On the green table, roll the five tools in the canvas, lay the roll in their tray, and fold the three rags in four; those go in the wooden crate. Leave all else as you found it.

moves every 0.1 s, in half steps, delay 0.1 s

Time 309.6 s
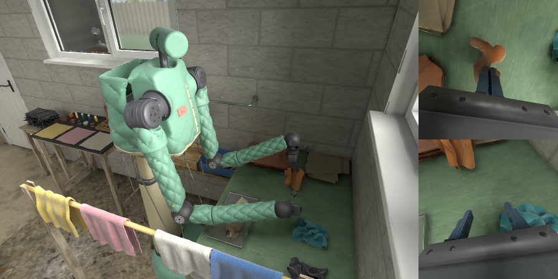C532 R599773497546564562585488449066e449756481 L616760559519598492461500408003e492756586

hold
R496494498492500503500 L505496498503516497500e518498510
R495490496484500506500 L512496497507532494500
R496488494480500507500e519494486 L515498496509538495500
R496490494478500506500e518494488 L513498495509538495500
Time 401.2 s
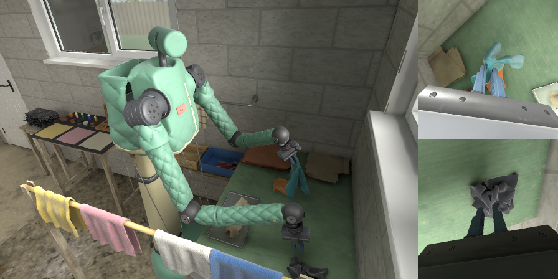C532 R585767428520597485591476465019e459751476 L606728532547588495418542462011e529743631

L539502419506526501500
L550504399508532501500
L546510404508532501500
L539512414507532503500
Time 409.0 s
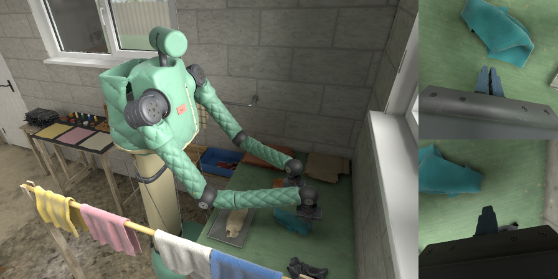C532 R611773467517599502591485461000e481744497 L604777511507599486408512537000e535739626

R525554554509500504500 L502542494499502508500
R520556544509498504500 L502542496499500508500
R514554532509498504500 L500542496499500506500
R506544516 L501536498498500504500
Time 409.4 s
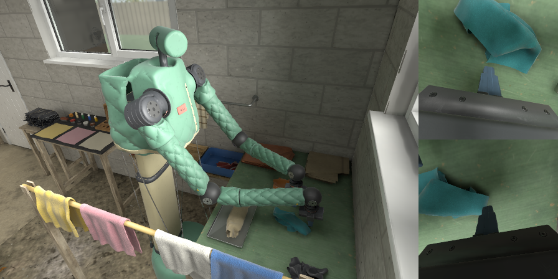C532 R616783476514599508592490461000e484743500 L605785510502599485408507537000e535740625

R501536507 L499530497
R499532502502500501500 L498528499
R499530502 L496526498500500500500
R500528500e518490499 L498526499
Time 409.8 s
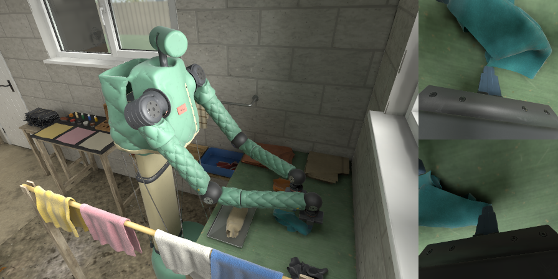C532 R617792478513599510592492461000e486742500 L605793510501599484407506537000e533741623

R498528499 L498524499502500501500
R497524501500500500500 L498520499
R497518501 L498516499
R498510499 L496510498499500502500
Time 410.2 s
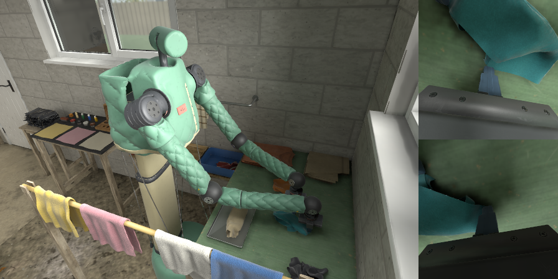C532 R617798478512599510592492461000e486742501 L605798510500599485407506537000e533741623

hold
hold
R499504487499500502500 L509502510503500499500
R500504474 L521502522
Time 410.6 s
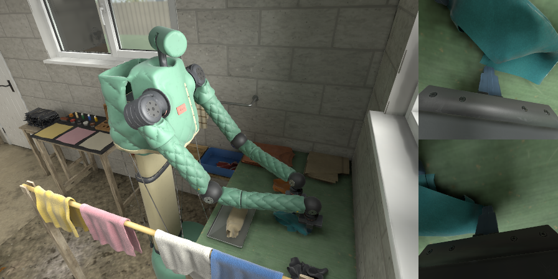C532 R617798477512599509592493461000e487741500 L605798510499599485408505538000e533741622

R501504468 L530502531503500499500
R502504470497500501500 L529502530
R502504470 L531502529503500497500
R501504472497500501500 L533502525
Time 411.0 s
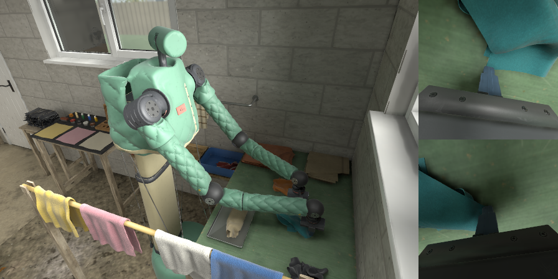C532 R618798471511599508592493461000e489740496 L611798515499599486408505538000e536739624

R498502473497500501500 L532502522503500497500
R498502473 L531502520503500497500
R500502474496500500500 L532502516503500497500
R500502474 L536502513503500497500
